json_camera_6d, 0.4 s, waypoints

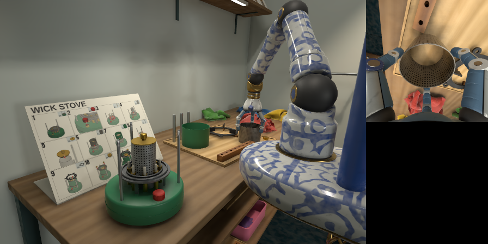R 340 28 1138, -2 97 26, -62 -22 76, 106, tips 0 -61 147, 53 31 147, -53 30 147. Base. Camera 394, 1 -97 -25
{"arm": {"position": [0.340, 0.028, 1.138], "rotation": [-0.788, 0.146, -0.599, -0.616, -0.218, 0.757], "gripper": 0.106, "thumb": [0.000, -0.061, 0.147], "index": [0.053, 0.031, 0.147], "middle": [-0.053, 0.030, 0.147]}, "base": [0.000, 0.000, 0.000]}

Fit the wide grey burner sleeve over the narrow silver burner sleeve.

{"arm": {"position": [0.337, -0.011, 1.125], "rotation": [-0.788, 0.146, -0.599, -0.616, -0.218, 0.757], "gripper": 0.089, "thumb": [0.000, -0.044, 0.147], "index": [0.031, 0.018, 0.146], "middle": [-0.031, 0.018, 0.146]}, "base": [0.000, 0.000, 0.000]}
